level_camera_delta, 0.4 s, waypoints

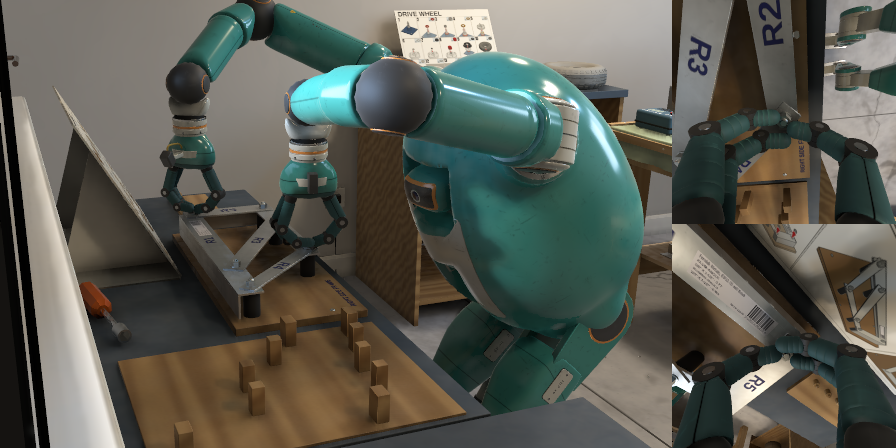R -253 447 1472, 0 100 0, -93 0 36, 0, tips 0 -10 129, 12 1 127, -12 13 131. L -40 448 1292, 0 100 0, 98 0 21, 1, tips 0 12 129, 12 -12 132, -12 0 126. Base. Camera 504, 0 30 95, 100 -1 0

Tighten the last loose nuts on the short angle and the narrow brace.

R495501503500600500499t500509494i500500499m500488494 L496501500500601500499t500491494i500514493m500500500 B500500500
